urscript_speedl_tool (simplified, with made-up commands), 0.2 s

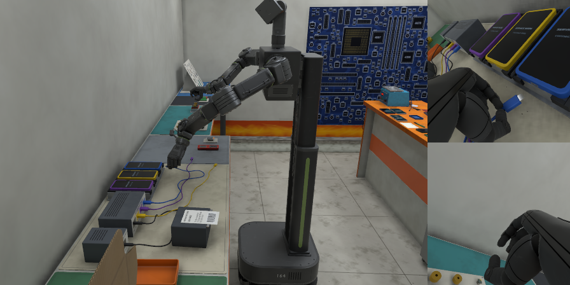R -128 483 2114, -50 84 22, -72 -54 44, 7, tips 15 25 91, 15 53 92, 6 37 62, -8 34 55, -18 33 50. L -192 647 1430, -13 99 6, 39 0 92, 0, tips 14 -30 90, 16 -43 91, 6 -38 53, -9 -36 47, -18 -35 42. Base. Camera 681, 0 34 94, 100 1 0

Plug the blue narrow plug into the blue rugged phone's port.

right: speedl(in_tool([0.000, 0.000, 0.000, 0.00, 0.00, 0.00]), a=5)
right: rq_move(232)
right: set_thumb([0.000, 0.000, 0.000])
right: set_index([0.000, 0.000, 0.000])
right: set_middle([0.000, 0.000, 0.000])
right: set_ring([0.000, 0.000, 0.000])
right: set_little([0.000, 0.000, 0.000])
left: speedl(in_tool([0.006, 0.009, 0.005, 0.05, -0.10, -0.26]), a=5)
left: rq_move(255)
left: set_thumb([0.004, -0.012, -0.010])
left: set_index([0.005, 0.010, -0.010])
left: set_middle([0.000, 0.000, 0.000])
left: set_ring([0.000, 0.000, 0.000])
left: set_little([0.000, 0.000, 0.000])
set_base([0.000, 0.000, 0.00])
